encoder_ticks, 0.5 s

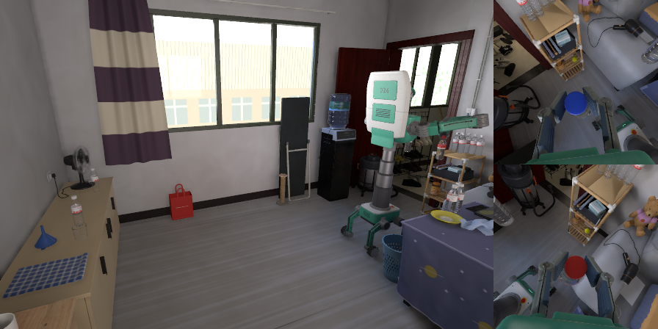R joints 114 48 70 130 65 53 60, 495 -149 1102, 55 36 -75, 54 -84 0, 27. L joints 162 -10 8 137 146 -22 30, 466 174 1102, 61 -23 -76, -35 -94 0, 27. Torso joints 379. Base. Camera -2094 -1896 1621, 32 90 -29, 94 -33 -1
3340,2598,2847,3522,2790,2649,2731,27,3893,1929,2137,3610,3709,1800,2385,27,379,0,0,2048

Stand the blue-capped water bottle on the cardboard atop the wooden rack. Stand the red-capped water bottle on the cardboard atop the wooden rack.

3342,2600,2848,3526,2792,2651,2731,18,3897,1929,2138,3613,3709,1801,2385,18,380,78,-2,2061
